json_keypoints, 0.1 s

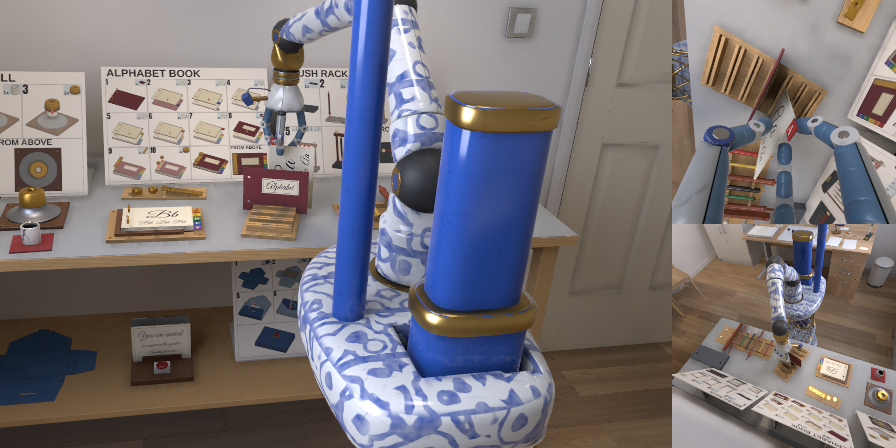R 580 151 958, 3 2 -100, 96 -29 2, 29, tips 0 -23 147, 19 11 147, -19 12 147. Base. Camera -970 426 1476, 88 -24 -41, -23 -97 6
{"arm": {"points": [576.8, 147.9, 1078.1, 556.7, 158.0, 957.8, 603.4, 143.9, 958.7], "thumb": [0.0, -23.0, 146.9], "index": [19.0, 11.1, 146.6], "middle": [-18.8, 11.8, 146.8]}, "base": [0.0, 0.0, 0.000]}

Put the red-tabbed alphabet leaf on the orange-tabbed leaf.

{"arm": {"points": [568.5, 115.6, 1074.4, 553.2, 147.8, 957.1, 600.8, 133.7, 957.6], "thumb": [0.0, -22.7, 147.1], "index": [19.3, 11.2, 146.7], "middle": [-19.3, 12.0, 146.8]}}
